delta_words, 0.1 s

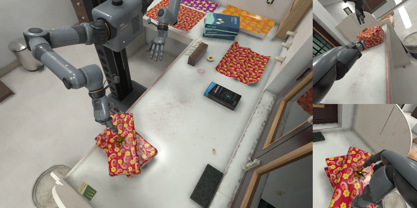R -177 683 364, 30 95 7, -6 9 -99, 55, tips 16 -3 124, 28 95 125, 6 44 75, -13 40 66. L 5 721 837, -6 97 -24, 17 25 96, 28, tips 58 -103 74, 33 -143 96, 6 -153 101, -22 -144 97. Camera 1759, 0 84 55, 100 0 0

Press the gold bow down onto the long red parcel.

R up 21 away 39 tipaway 0 open 6t500494500i501505500m500500500r500500500 L right 0 open 1t500500500i500500500m500500500r500500500
